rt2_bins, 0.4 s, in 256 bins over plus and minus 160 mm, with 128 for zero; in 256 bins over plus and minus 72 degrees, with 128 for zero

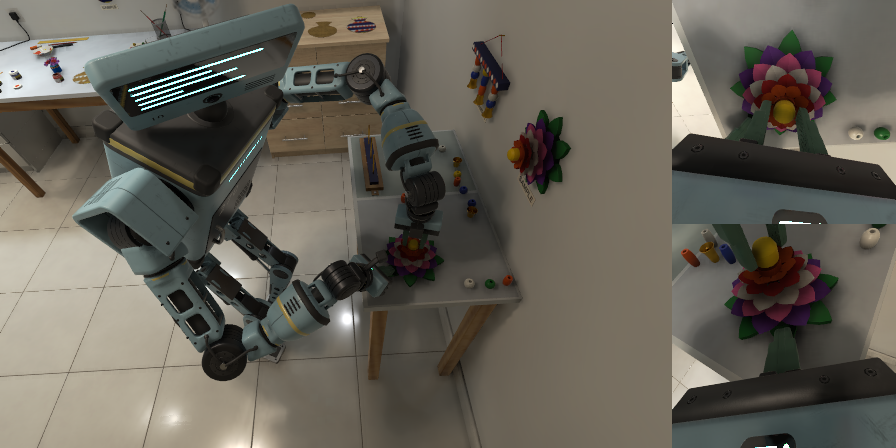R 533 -16 25, 43 65 -62, 84 -55 0, 0. L 580 57 83, 0 1 -100, 100 7 0, 34. Base. Camera 606 -534 881, -24 58 -78, 94 33 -5

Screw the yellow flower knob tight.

0 128 128 128 128 128 128 255 128 128 128 128 128 129 201 128 128 128
